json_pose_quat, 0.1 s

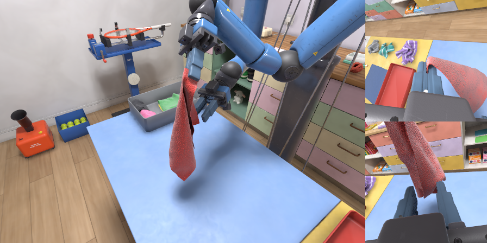R 535 8 238, 90 34 -28, 32 -94 -13, 31. L 594 53 406, 59 60 -54, 17 -74 -65, 2. Base. Camera 850 402 607, -42 -66 -62, -83 56 -3
{"right": {"position": [0.535, 0.008, 0.238], "rotation": [0.148, -0.793, -0.092, -0.583], "gripper": 0.031}, "left": {"position": [0.594, 0.053, 0.406], "rotation": [0.355, -0.877, 0.035, -0.322], "gripper": 0.002}, "base": [0.000, 0.000, 0.000]}

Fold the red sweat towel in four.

{"right": {"position": [0.544, 0.011, 0.236]}, "left": {"rotation": [0.355, -0.877, 0.034, -0.323], "gripper": 0.000}}
